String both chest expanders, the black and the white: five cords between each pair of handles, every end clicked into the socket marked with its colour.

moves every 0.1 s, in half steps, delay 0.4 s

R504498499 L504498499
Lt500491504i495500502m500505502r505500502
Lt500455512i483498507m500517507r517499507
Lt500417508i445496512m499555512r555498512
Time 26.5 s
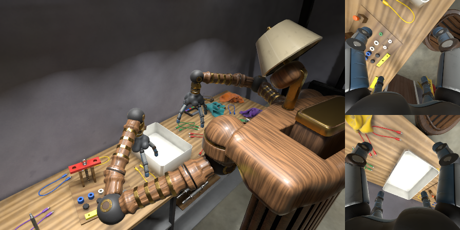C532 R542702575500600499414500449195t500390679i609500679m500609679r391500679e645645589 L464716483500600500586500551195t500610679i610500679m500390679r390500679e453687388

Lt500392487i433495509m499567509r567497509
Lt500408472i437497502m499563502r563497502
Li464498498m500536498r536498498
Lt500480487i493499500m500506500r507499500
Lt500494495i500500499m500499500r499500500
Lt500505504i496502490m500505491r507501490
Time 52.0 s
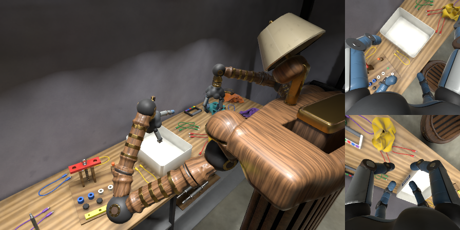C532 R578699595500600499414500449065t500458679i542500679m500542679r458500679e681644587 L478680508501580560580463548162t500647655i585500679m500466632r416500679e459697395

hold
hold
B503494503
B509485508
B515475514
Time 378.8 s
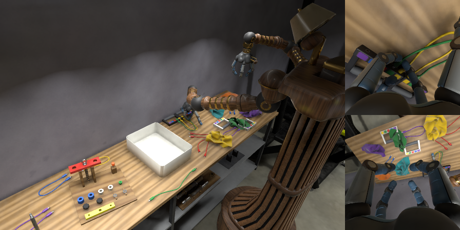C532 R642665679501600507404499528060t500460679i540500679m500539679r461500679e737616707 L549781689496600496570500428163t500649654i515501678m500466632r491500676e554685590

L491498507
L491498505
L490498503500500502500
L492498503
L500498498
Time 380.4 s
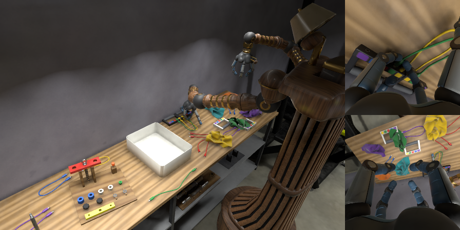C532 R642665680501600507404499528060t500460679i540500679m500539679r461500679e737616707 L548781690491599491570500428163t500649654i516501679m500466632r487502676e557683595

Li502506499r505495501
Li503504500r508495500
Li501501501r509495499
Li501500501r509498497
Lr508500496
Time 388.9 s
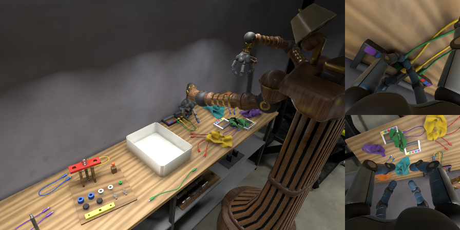C532 R642665679501600507404499528060t500460679i540500679m500539679r461500679e737616707 L544780693491599491568499427163t500649654i510506677m500466632r491504677e560681600

L509512480
L515512476
L517510475
L513510482e499504494
Le507502503
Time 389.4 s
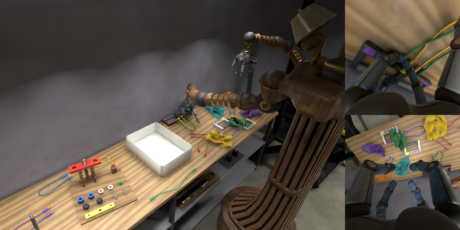C532 R642665680501600507404499528060t500460679i540500679m500539679r461500679e737616707 L545780692491599491568499427163t500649654i510502677m500466632r491500677e560681599

L505510491
hold
Li507500501r497500500
Li508500501r494500500
Lr492500501
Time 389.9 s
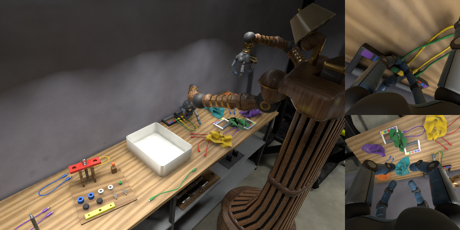C532 R642665679501600507404499528060t500460679i540500679m500539679r461500679e737616707 L547780690490599492568501426163t500649654i510493677m500466632r491492677e556682594

Li508501501r491502502
Li506501500r494502503
Li500500499r497503504
Li496500500r504503501
Lr508502499
Lr508500498
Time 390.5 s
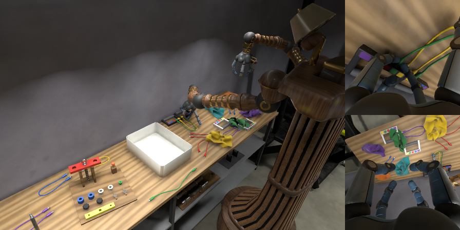C532 R642665679501600507404499528060t500460679i540500679m500539679r461500679e737616707 L548781689491599491568500426163t500649654i517493678m500466632r486491676e556682594

Li497500499r508498498
Li495499498r508496497
Li493499496r507495495
Li490500495r501495497
Li487501493r496495499
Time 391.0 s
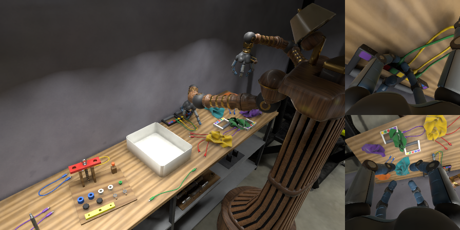C532 R642665679501600507404499528060t500460679i540500679m500539679r461500679e737616707 L547781689491599491568500426163t500649654i517493678m500466632r488493678e556682594

Li486503493r494497500
Li486504492r497499499
L499494496
L499486496
L501482494504498497500i510498505r508502499
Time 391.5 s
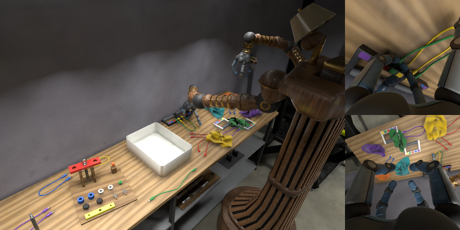C532 R642665679501600507404499528060t500460679i540500679m500539679r461500679e737616707 L548781689491599491568500426163t500649654i515492677m500466632r488490678e556682594

L504482489507498493500i517496509r508504499
L510488484510496488500i514500508r506506500
L513498482514494486500i503504503r501506501
L510510486510496488500i497506500r499505501
L503518493i496505499r498504501e504510499
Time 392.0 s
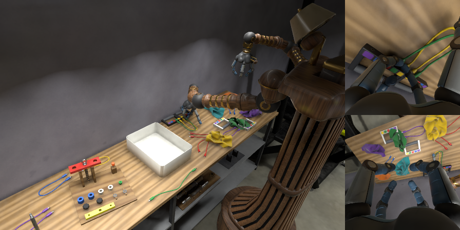C532 R642665680501600507404499528060t500460679i540500679m500539679r461500679e737616707 L548779689491599492568500427163t500649654i505495672m500466632r485490677e555682593

L502518498
L502516500
L502510498r498501502
L502504498r496502503
Lr495502504
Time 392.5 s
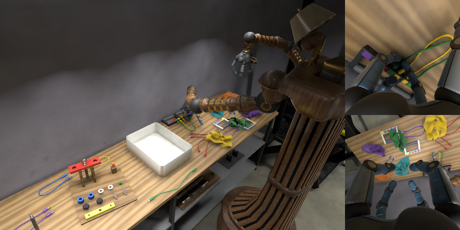C532 R642665679501600507404499528060t500460679i540500679m500539679r461500679e737616707 L550780686501600500570500429163t500649654i516498679m500466632r489498678e550685584

Lr493502504
Li490501497r497501503
Lr505501499
Li492500497r509500496
Lr512500494
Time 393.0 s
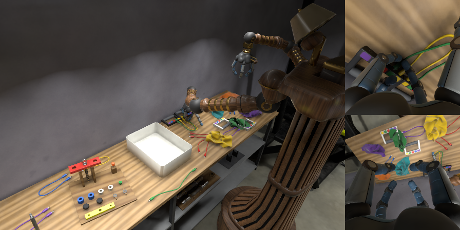C532 R642665679501600507404499528060t500460679i540500679m500539679r461500679e737616707 L550781686500600500570500429163t500649654i515499679m500466632r490500678e551686584

Lr509500495
Lr504500497
Lr501500499
hold
hold
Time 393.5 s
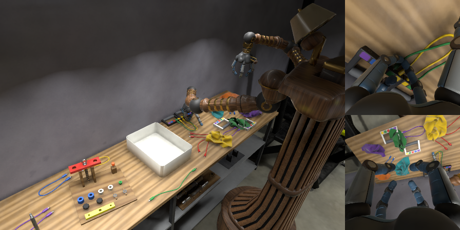C532 R642665679501600507404499528060t500460679i540500679m500539679r461500679e737616707 L550781686500600500571500429163t500649654i509500678m500466632r494500677e551686584

Lr501500499
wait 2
L500502498497500505500
L497500496491500509500
L495498497488500512500
L492496501488500514500
L491496505
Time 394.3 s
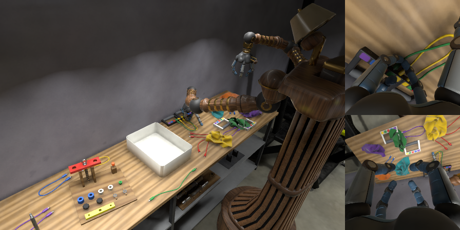C532 R642665679501600507404499528060t500460679i540500679m500539679r461500679e737616707 L550782686500600500571500429163t500649654i509500678m500466632r493500676e551686584

L489498510499498504500i494499497
L487500510i492497496r502496500
L489500508i489494495r504493499
L490500503500500500500i488490493r506490498
Li487488492r507488496
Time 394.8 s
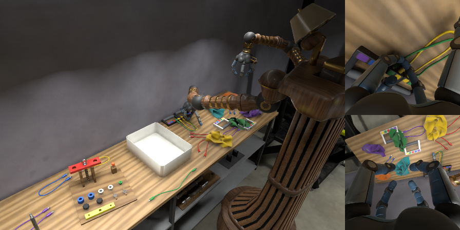C532 R642665680501600507404499528060t500460679i540500679m500539679r461500679e737616707 L548781687491599491571500429163t500649654i508502677m500466632r494502676e554684591

Li486488490r509488495
Lr510488493
Li492497494r508497494
Li487497491r513497492
hold
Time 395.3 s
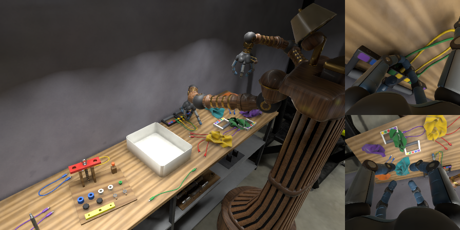C532 R642665679501600507404499528060t500460679i540500679m500539679r461500679e737616707 L548781688492599490571499429163t500649654i507503677m500466632r493503677e556683594

Li487494492r512495493
Lr511493493
hold
hold
hold
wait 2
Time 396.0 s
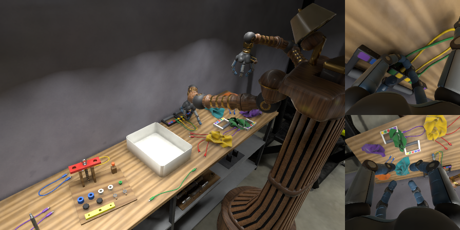C532 R642665679501600507404499528060t500460679i540500679m500539679r461500679e737616707 L547781688492599491571499430163t500649654i508506677m500466632r494506677e556683594

L490500503
L487502508
L482504513
L478504515
L476504516
L478506515
L480504513
L479502511
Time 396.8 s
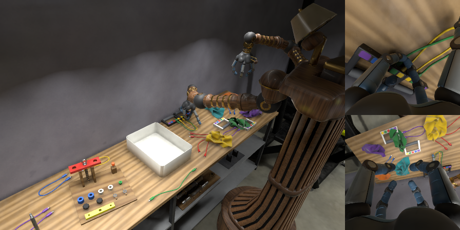C532 R642665679501600507404499528060t500460679i540500679m500539679r461500679e737616707 L546781690492599490571499430163t500649654i507512676m500466632r493511676e558683596

hold
L481500507
L481502507
L481506509
L483506509
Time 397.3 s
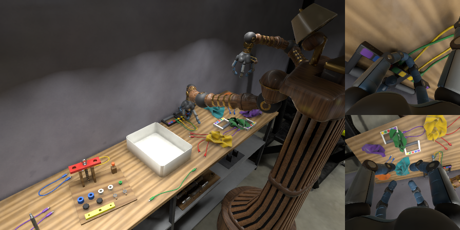C532 R642665679501600507404499528060t500460679i540500679m500539679r461500679e737616707 L545782691493599489571498430163t500649654i507517676m500466632r493517676e560683599

L485508510
L485506510
L487504508
L494504499e493496493
L501502490
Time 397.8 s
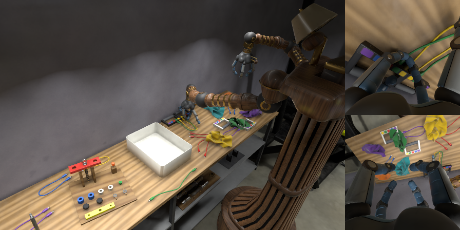C532 R642665679501600507404499528060t500460679i540500679m500539679r461500679e737616707 L544782691493599489571498430163t500649654i508518676m500466632r492518676e561683599

L506502485
L510502484
L504502489
hold
L497504496
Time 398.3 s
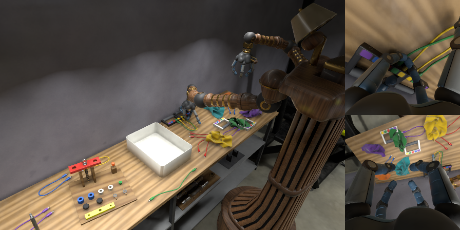C532 R642665680501600507404499528060t500460679i540500679m500539679r461500679e737616707 L546781689492599490571499430163t500649654i508509677m500466632r492509677e557682596

hold
Li506500502r494500502
Li511501503r489501503
hold
L499502496i512500504r489500504
Li508498504r499500501
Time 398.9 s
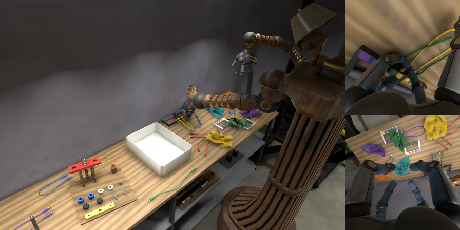C532 R642665680501600507404499528060t500460679i540500679m500539679r461500679e737616707 L547781688491599491571500430163t500649654i508503677m500466632r492503677e556683594

Li504497504r503499500
Li497497501r508498499
L502502498i493497499
Li492497498r505499498
Li491498497r505499497
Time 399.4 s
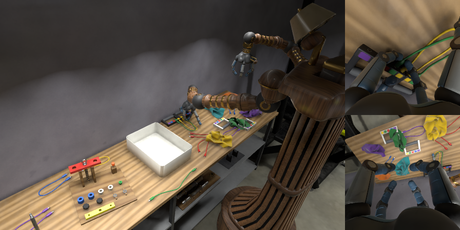C532 R642665680501600507404499528060t500460679i540500679m500539679r461500679e737616707 L547781688491599491571500430163t500649654i516505679m500466632r483505680e556683593

Li491499496r503500497
Li492499495r503500497
Li497500497
Li501501498r506500495
L505500491i503501499r508500495
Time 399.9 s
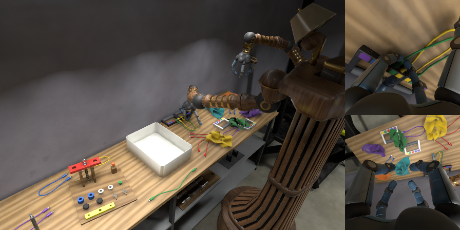C532 R642665680501600507404499528060t500460679i540500679m500539679r461500679e737616707 L547781688491599491571500430163t500649654i512503680m500466632r486504680e556683593

L508500489502500500500r510500495
L508500489507502495500i501501500r509500497
L506500489510502488500r507501499
L502502490510502486500i497502501r505501500
L501502494508502489500i492502499r501501501
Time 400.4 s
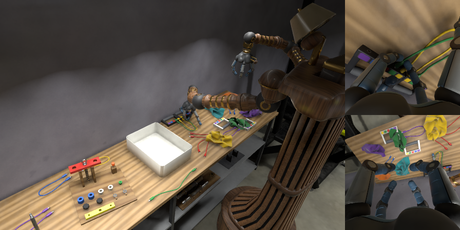C532 R642665680501600507404499528060t500460679i540500679m500539679r461500679e737616707 L547782688491599491571500430163t500649654i513504678m500466632r487504677e555683593

L501502496505500493500i492503499r496502502
L502504498502500498500i490503497r494502501
Li491504495r492502501
L501504496r492501501
Li500501498r494500500
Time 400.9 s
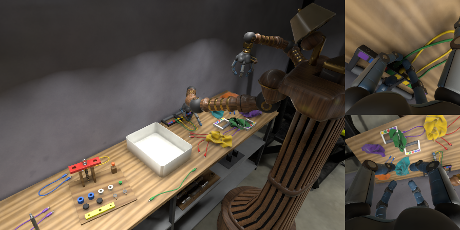C532 R642665679501600507404499528060t500460679i540500679m500539679r461500679e737616707 L548781686500600500570500429163t500649654i514503680m500466632r490504679e551686584

Li495492496r507494497
Li494488495r511492496
Li490488493
Li487488491r509496496
Li486492492r509498496
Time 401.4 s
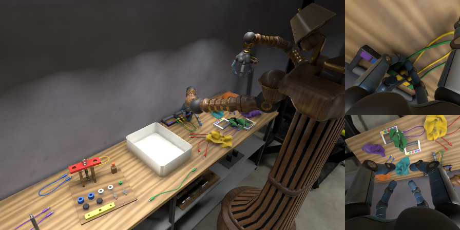C532 R642665680501600507404499528060t500460679i540500679m500539679r461500679e737616707 L549782686500600500570500428163t500649654i508507677m500466632r484505678e551686584

Li487494493
Li488497494
Li487501493
Li486503492
Li484506491
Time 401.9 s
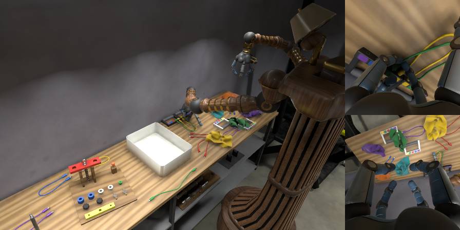C532 R642665679501600507404499528060t500460679i540500679m500539679r461500679e737616707 L549782686500600500570500429163t500649654i510497677m500466632r488495678e551687584

Li484507489
Li484507489
Li484507489
Li484507489
hold
L502500500495500505500
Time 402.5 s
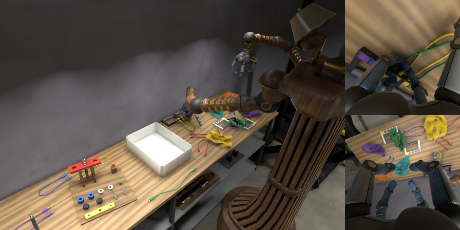C532 R642665680501600507404499528060t500460679i540500679m500539679r461500679e737616707 L549782686500600500570500429163t500649654i509500678m500466632r487498679e551686584

L500498502489500510500i484506489
L499498506488500512500i484505489
L495496509490502512500i484503489r510494495
L492494511i484500489
L489494510499500504500i484496489e516488528
L489494506i484491489
L493496505i484488490
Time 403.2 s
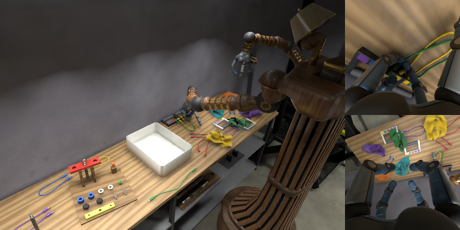C532 R642665679501600507404499528060t500460679i540500679m500539679r461500679e737616707 L548782687494600493570499429163t500649654i509503678m500466632r487500679e554685590

hold
hold
Li490494493r511499494
Li485494490r517499490
hold
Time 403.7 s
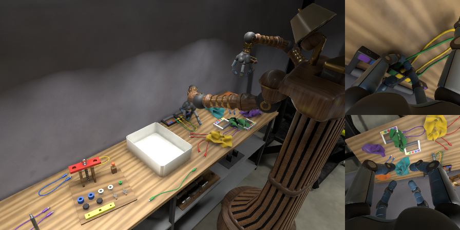C532 R642665679501600507404499528060t500460679i540500679m500539679r461500679e737616707 L547782688491599490570499428163t500649654i508506677m500466632r486501680e556683594

Lr516497491
Li485492491
Lr515496491
hold
hold
hold
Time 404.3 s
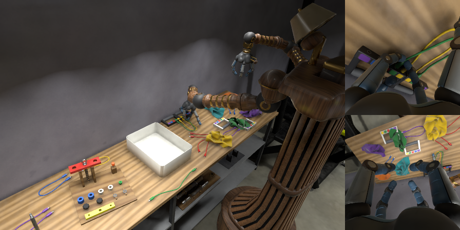C532 R642665679501600507404499528060t500460679i540500679m500539679r461500679e737616707 L547782688491599490570499428163t500649654i508508677m500466632r486503679e557682595

L493496507
L488494512
L484494516
L481494519
L482494517
L482494517
L482494515
L485492510
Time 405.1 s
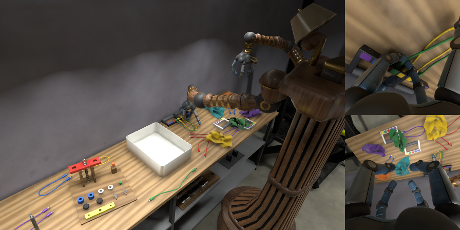C532 R642665679501600507404499528060t500460679i540500679m500539679r461500679e737616707 L546781690491599490570499428163t500649654i508511677m500466632r486506679e558682596

L485492508
hold
L485496506
hold
L487498508
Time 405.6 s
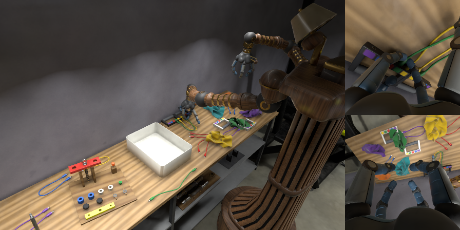C532 R642665679501600507404499528060t500460679i540500679m500539679r461500679e737616707 L545781692492599490570498428163t500649654i508513676m500466632r484513679e560682599

L489500510
L489498508
L489496506
L495498497
L504498487
L510500482
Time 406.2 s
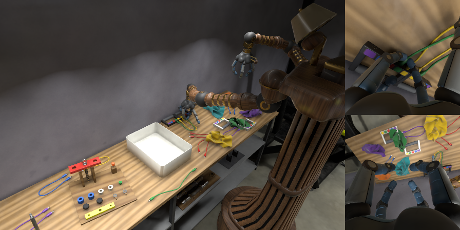C532 R642665679501600507404499528060t500460679i540500679m500539679r461500679e737616707 L544781692491599489570498428163t500649654i508513676m500466632r484514679e561682600

L511500480
L508500485
hold
hold
Lr517500490
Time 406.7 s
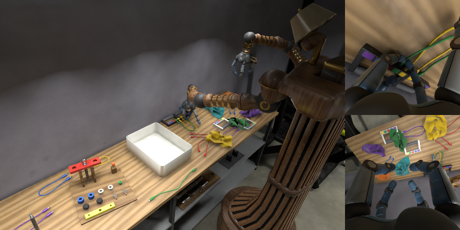C532 R642665680501600507404499528060t500460679i540500679m500539679r461500679e737616707 L546781690491599490570500428163t500649654i508504677m500466632r484505680e558683596

Li507500501r496500500
Li508500501r494500500
Lr492500500
Li508500501r491500502
Li508500501r492500503
Li505500501r498499503
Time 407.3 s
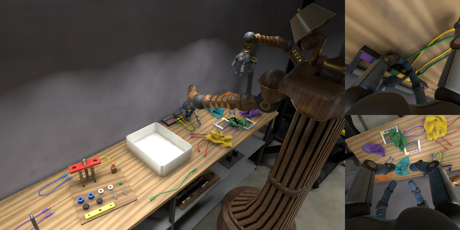C532 R642665680501600507404499528060t500460679i540500679m500539679r461500679e737616707 L547781689491599491570500428163t500649654i509500677m500466632r484500680e556683594

Lr506498500
Lr508497499
Lr508497499
Li499500500r508497499
Lr505498499
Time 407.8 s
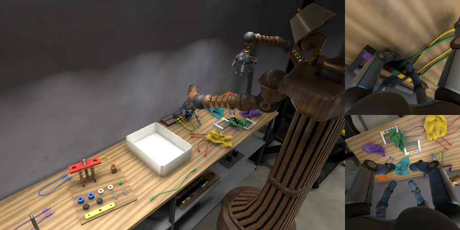C532 R642665679501600507404499528060t500460679i540500679m500539679r461500679e737616707 L547781689491599491570500428163t500649654i520500678m500466632r478501680e556683594

Lr501499499
Lr493500500
Lr492501501
Lr492502501e505496509
L501490496r491502501
